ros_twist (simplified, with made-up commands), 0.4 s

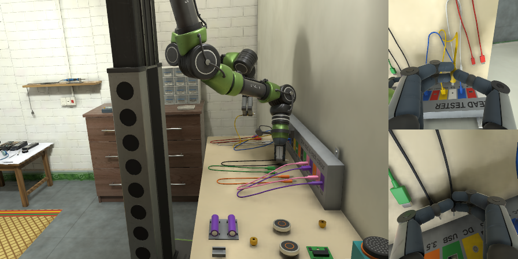R 399 -9 802, 2 20 -98, 8 98 20, 0, tips 0 -8 125, 12 7 129, -12 9 130. L 284 177 927, 1 -3 -100, 11 99 -3, 0, tips 0 9 125, 12 -7 129, -12 -9 130. Base. Camera 321 -1067 1225, -21 94 -27, 98 20 -5

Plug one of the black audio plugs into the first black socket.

right_twist: {linear: {x: 0.000, y: 0.000, z: 0.044}, angular: {x: -0.09, y: 0.00, z: -0.01}}
right_gripper: {position: 0.000}
right_thumb: {thumb_x: 0.000, thumb_y: 0.004, thumb_z: -0.003}
right_index: {index_x: 0.000, index_y: 0.000, index_z: 0.000}
right_middle: {middle_x: 0.000, middle_y: 0.000, middle_z: 0.000}
left_twist: {linear: {x: 0.000, y: 0.000, z: 0.000}, angular: {x: 0.00, y: 0.00, z: 0.00}}
left_gripper: {position: 0.000}
left_thumb: {thumb_x: 0.000, thumb_y: 0.000, thumb_z: 0.000}
left_index: {index_x: 0.000, index_y: 0.000, index_z: 0.000}
left_middle: {middle_x: 0.000, middle_y: 0.000, middle_z: 0.000}
cmd_vel: {linear: {x: 0.000, y: 0.000}, angular: {z: 0.000}}
